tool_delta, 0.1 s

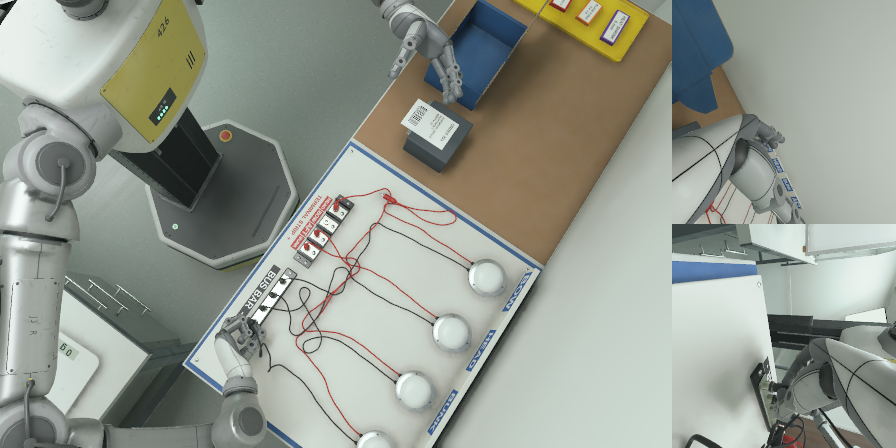R -157 1049 -4, 46 61 64, -82 1 58, 0, tips 19 46 122, 19 67 122, 7 48 68, -11 47 61. L 172 764 414, -13 -9 -99, -92 -35 16, 104, tips 9 10 133, 25 -112 135, 6 -113 135, -11 -113 131. Base. Camera 1093, 2 98 20, 100 -2 0

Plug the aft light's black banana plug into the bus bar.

R507502505500500500501t505537474i508464474m500500499r500500499 L500500501 B500500500
